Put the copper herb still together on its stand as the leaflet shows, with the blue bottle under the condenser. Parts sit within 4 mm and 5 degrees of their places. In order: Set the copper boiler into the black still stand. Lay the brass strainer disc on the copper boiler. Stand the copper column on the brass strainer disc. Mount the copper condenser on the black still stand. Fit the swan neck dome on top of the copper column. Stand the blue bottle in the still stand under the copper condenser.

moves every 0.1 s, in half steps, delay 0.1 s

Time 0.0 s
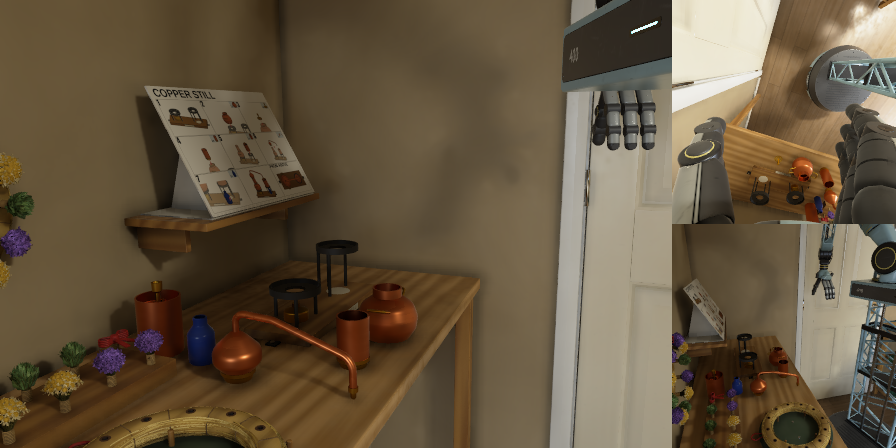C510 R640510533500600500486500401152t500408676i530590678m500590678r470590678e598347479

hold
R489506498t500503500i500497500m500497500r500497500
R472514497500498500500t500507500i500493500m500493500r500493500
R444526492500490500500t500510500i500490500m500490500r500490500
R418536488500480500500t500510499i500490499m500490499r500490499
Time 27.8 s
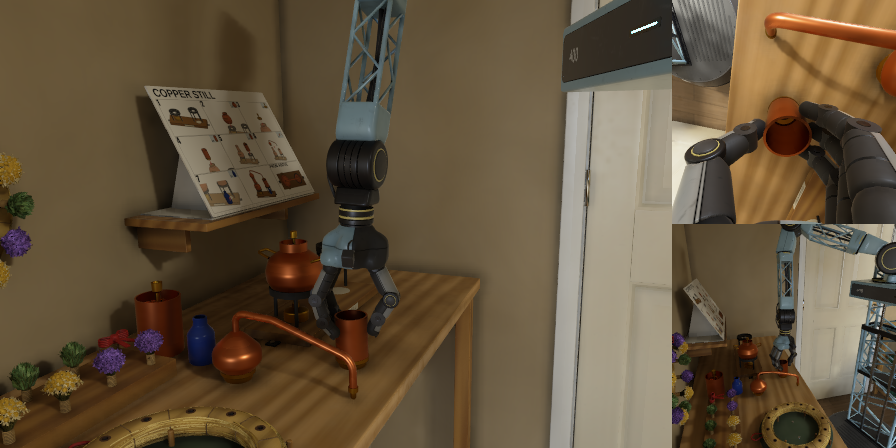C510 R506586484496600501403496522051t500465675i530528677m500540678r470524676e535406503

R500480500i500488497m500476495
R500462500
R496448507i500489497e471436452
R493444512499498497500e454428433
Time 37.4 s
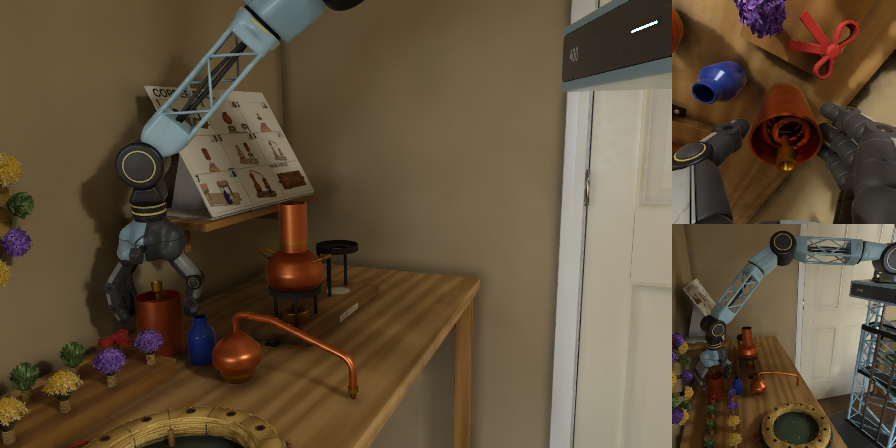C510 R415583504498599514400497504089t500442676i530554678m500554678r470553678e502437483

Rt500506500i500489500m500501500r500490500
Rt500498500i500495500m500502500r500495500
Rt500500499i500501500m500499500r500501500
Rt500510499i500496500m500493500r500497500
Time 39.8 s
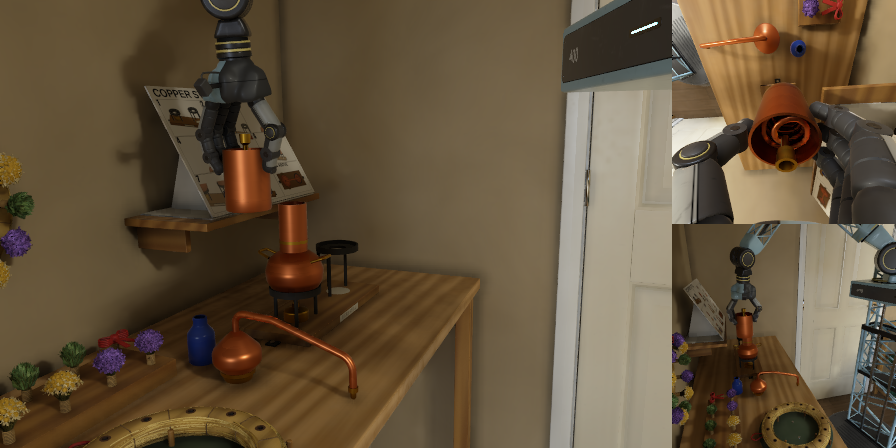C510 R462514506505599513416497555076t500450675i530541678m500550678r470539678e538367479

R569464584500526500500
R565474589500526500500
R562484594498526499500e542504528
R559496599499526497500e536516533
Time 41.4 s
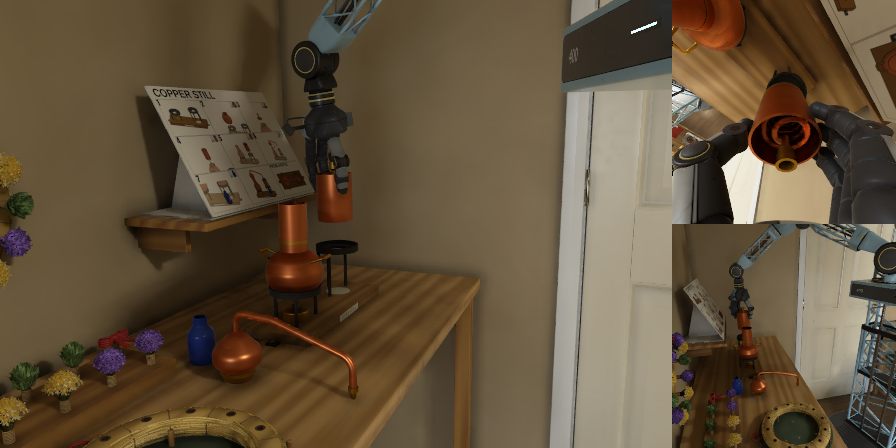C510 R500537576513599506469498595076t500450675i530541678m500550678r470539678e556394508

R501552505
R497524498
hold
R501498498
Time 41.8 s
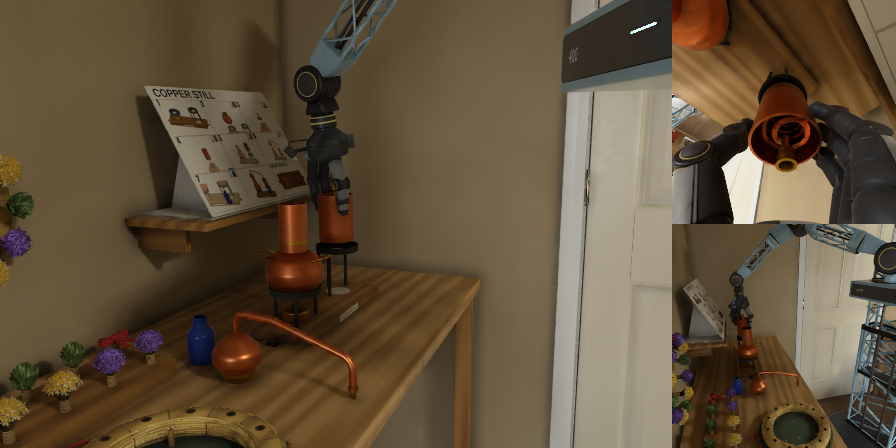C510 R500547578513599506470498595076t500450675i530541678m500550678r470539678e554403511

hold
hold
hold
hold
R501506498502500501500
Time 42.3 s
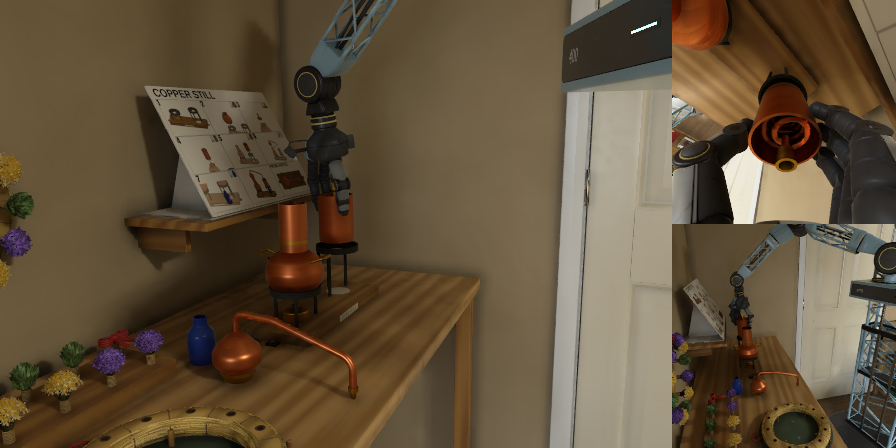C510 R500547578513599507470498595076t500450675i530541678m500550678r470539678e554403511

R500516496501500503500
R500522496501500503500
R501520498
R501510498
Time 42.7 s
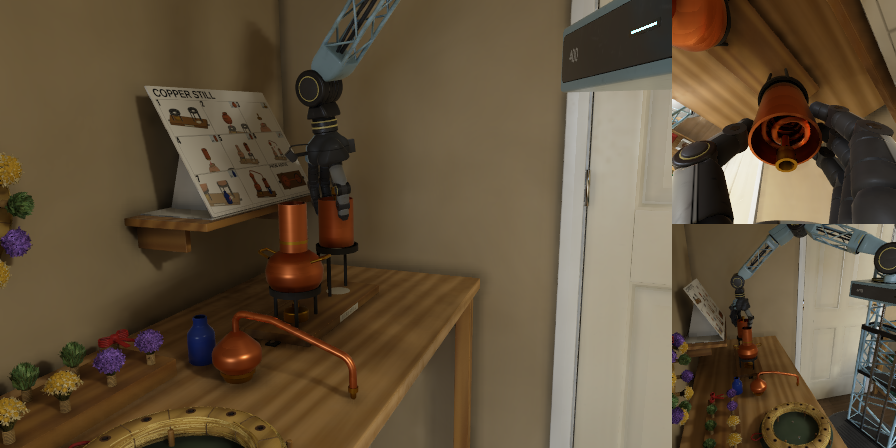C510 R500550578511599507470497595076t500450675i530541678m500550678r470539678e554404512

hold
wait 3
R500500500t500515498i500492499m500490499r500493499
R500498500t500501500i500499500m500499500r500499500
Rt500499500i500501500m500501500r500501500
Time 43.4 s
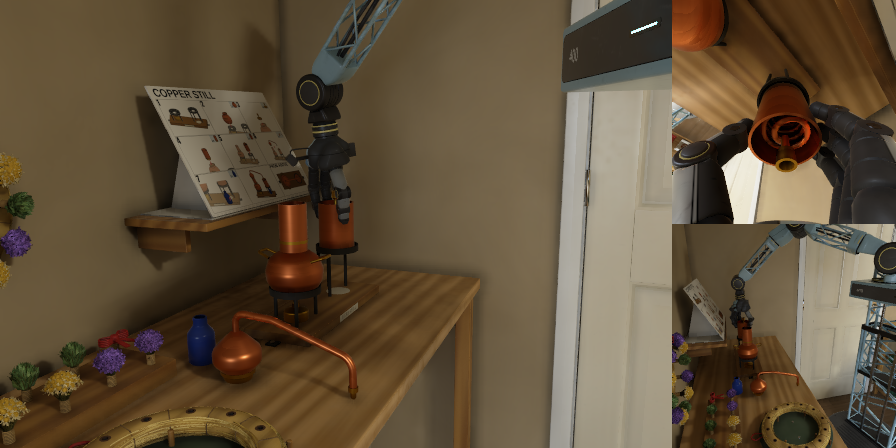C510 R500551578511599507470497595079t500448675i530542678m500551678r470540678e553405512

hold
Rt500499500i500501500m500501500r500501500
Ri500501500m500501500r500501500
Rt500496500i500505500m500505500r500505500
Rt500492500i500514500m500508500r500514500
Rt500489500i500516500m500510500r500518500
Ri500513500m500508500
Rt500496500i500506500m500504500
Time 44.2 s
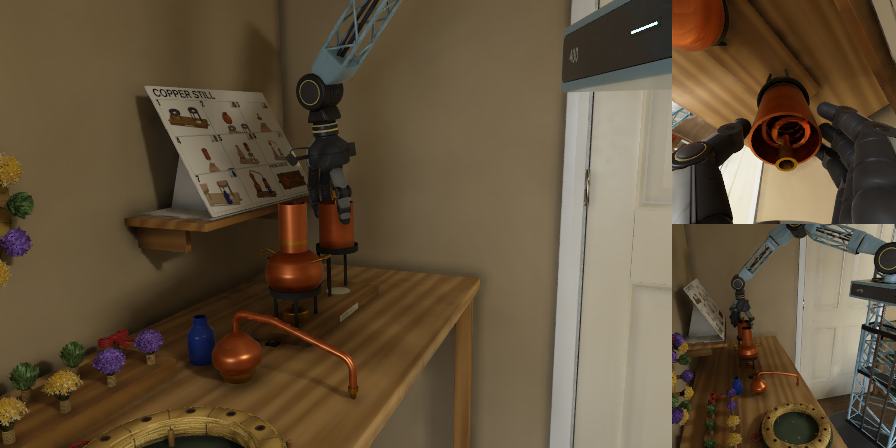C510 R500551578511599507470497595095t500441676i530555678m500559678r470553678e553405512

Rm500501500
R501496498i500501500r500502500
R501478498t500496500i500505500m500503500r500505500
R500458500t500494500i500506500m500505500r500506500
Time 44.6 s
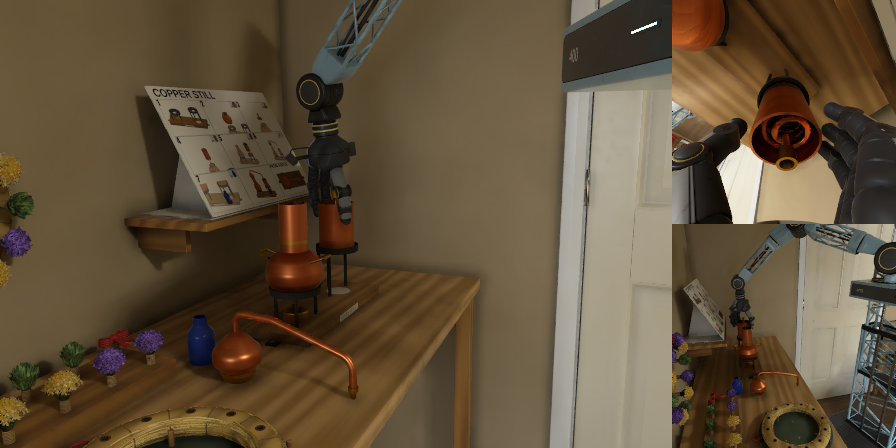C510 R500551578511599507470497595102t500437676i530561678m500563678r470561678e553405512

R500436500m500504500r500505500
R499426497m500501500e517454487
R493420489500504500500e516448482
R487428471500510500500
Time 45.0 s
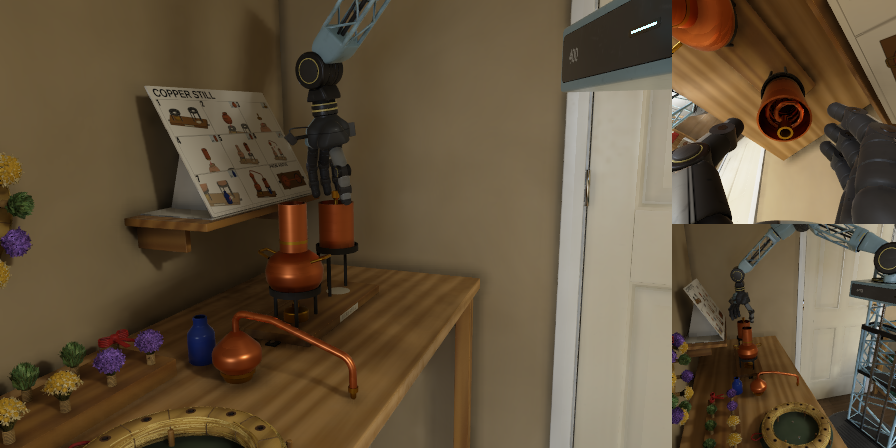C510 R500538577511599508470496595111t500432676i530566678m500567678r470566678e556397510

R476446439499520502500
R469466411498528503500
R474490393498534503500e479450461
R488506388498534503500
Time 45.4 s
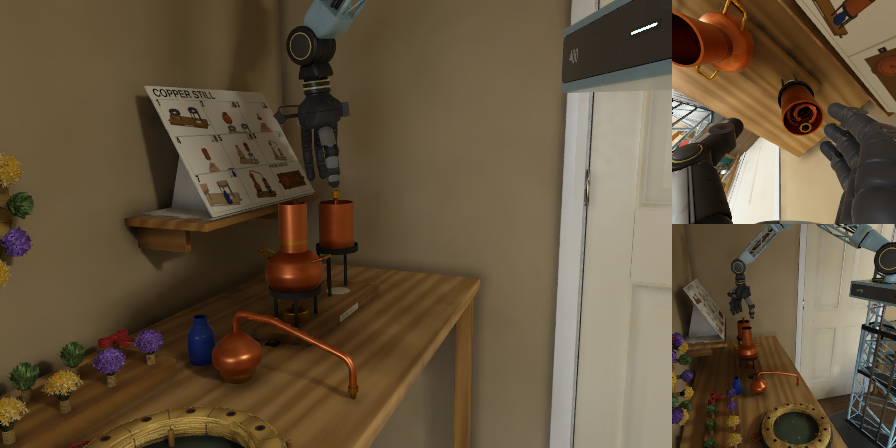C510 R495528564510599506485496599111t500432676i530566678m500567678r470566678e554385503

R505520388497534505500
R518528389497532505500
R527534390499530506500
R526536392499530506500e485470470
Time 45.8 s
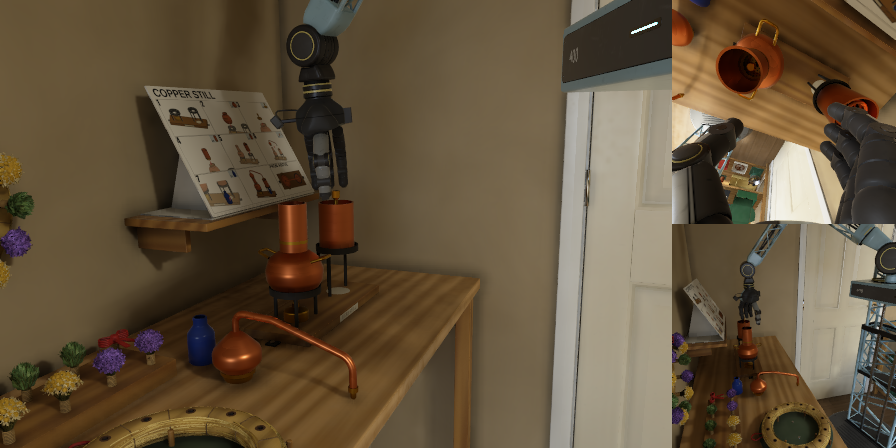C510 R497533538507600503512496599111t500432676i530566678m500567678r470566678e549374493

R520538393500528504500e478478470
R510536391500526504500
R492532390500524504500
R473526390499524502500
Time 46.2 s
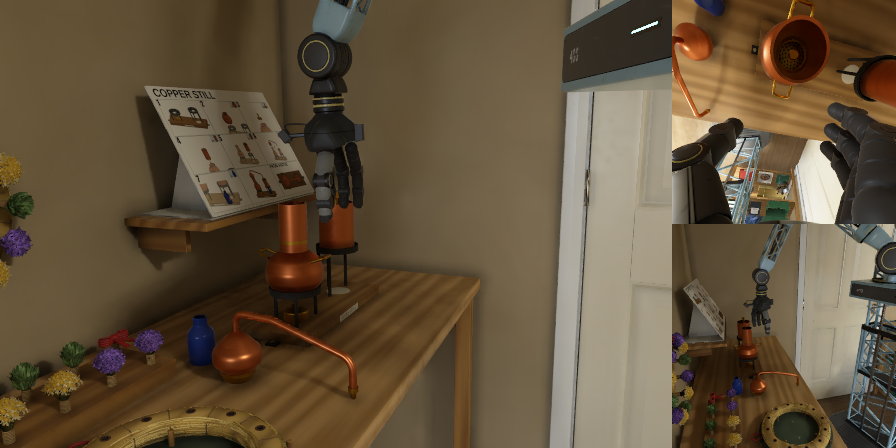C510 R499540519504600502529497596111t500432676i530566678m500567678r470566678e545370487

R455522396499522502500
R441520404499520502500
R431520409500520500500e427512447
R424522414500520500500
